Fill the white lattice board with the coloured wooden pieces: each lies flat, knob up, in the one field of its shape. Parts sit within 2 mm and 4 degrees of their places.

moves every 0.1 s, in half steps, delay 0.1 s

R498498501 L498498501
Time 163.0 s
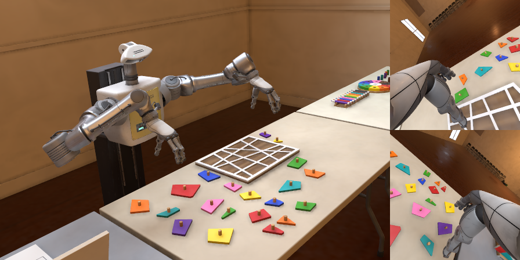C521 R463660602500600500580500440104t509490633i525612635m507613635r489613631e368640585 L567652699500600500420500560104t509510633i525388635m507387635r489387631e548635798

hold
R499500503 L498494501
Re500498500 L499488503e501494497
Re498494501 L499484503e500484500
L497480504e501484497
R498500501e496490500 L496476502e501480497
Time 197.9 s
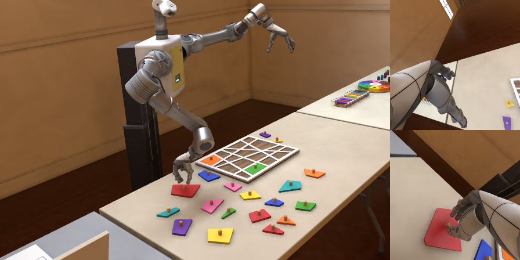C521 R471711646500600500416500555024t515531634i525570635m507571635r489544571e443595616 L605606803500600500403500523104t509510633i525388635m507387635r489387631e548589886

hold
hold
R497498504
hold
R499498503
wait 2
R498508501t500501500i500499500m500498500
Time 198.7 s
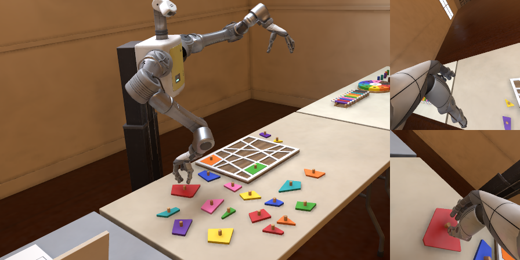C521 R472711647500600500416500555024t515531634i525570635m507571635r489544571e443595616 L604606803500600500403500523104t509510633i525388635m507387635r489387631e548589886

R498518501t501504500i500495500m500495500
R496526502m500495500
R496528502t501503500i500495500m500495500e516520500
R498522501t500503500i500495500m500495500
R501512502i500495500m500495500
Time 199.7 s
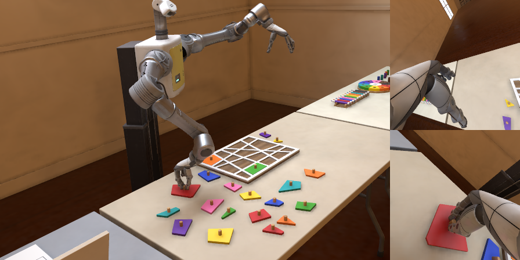C521 R471719647500600500416500555006t516536635i526559636m507558636r489544571e446600617 L604606803500600500403500523104t509510633i525388635m507387635r489387631e548589886

hold
R498496501r500500497
R499480503
R504462507500502500500
R516450521500504500500
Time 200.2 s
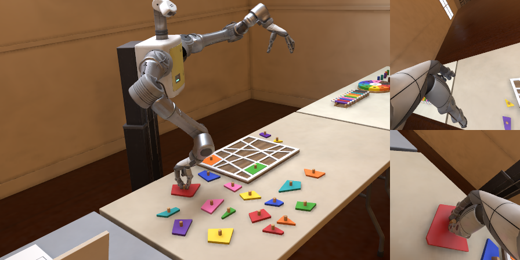C521 R472716647500600500416500555006t516537634i525560636m507559635r489544567e445597616 L605606803500600500403500523104t509510633i525388635m507387635r489387631e548589886

R532444537500506500500
R552448558500510500500
R566458571501514502500
R572474577500514500500
R573486579500514500500
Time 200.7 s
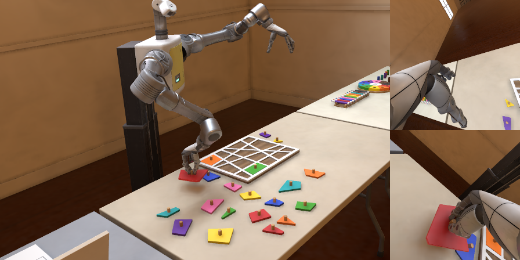C521 R484704660500600499422500562006t516537634i525560636m507559635r489544567e451597617 L605606803500600500403500523104t509510633i525388635m507387635r489387631e548589886

R574494580502514499500e569536510
R574498580502514499500e574538514
R574498580502516499500e574538519
R577498581502516499500
R576498579501514497500
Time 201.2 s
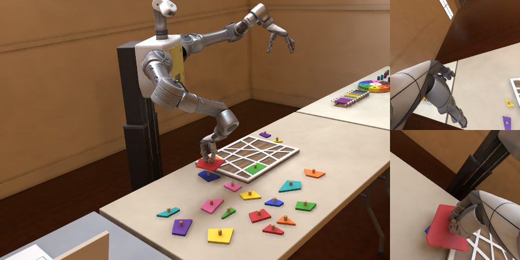C521 R503703680499600500430500571006t516537634i525560636m507559635r489544567e467606620 L605606803500600500403500523104t509510633i525388635m507387635r489387631e548589886

R574498580501514497500
R574498580500514500500
R574498580500514500500
R574498580501516497500
R573498579501516497500e569526547
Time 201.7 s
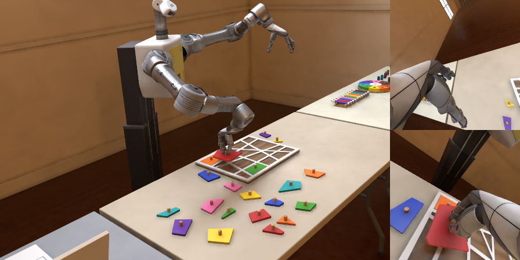C521 R526703703499600499441500581006t516537634i525560636m507559635r489544567e490618631 L605606803500600500403500523104t509510633i525388635m507387635r489387631e548589887

R573498579501514497500e572522552
R574498580501514497500e569522555
R573498579502514499500e565524560
R573498579502516499500e562522564
R575498578501516497500e559520566
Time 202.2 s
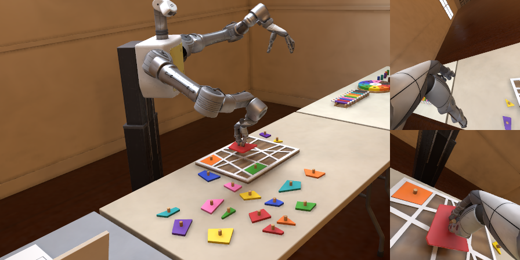C521 R546703725499600500452499588006t516537634i525560636m507559635r489544567e508623646 L605606804500600500403500523104t509510633i525388635m507387635r489387631e548589887

R573502579501514497500e556520569
R575506578501514497500t499503499i500498499r500501499e556518577
R571512575499514498500
R562516564501512497500
R549522551501510497500
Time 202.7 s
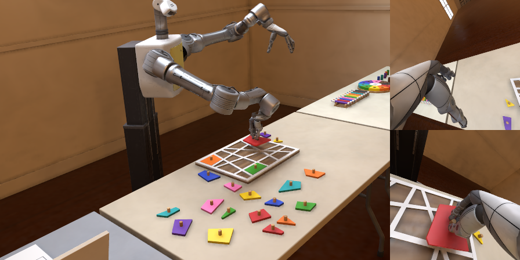C521 R566705746498600500464500593006t516537634i526560635m507559635r489545566e522628666 L605606804500600500403500523104t509510633i525388635m507387635r489387631e548589887

R532526533500508496500
R516526516
R505516504501502497500t499503500
Rt499503500
Rt499503500
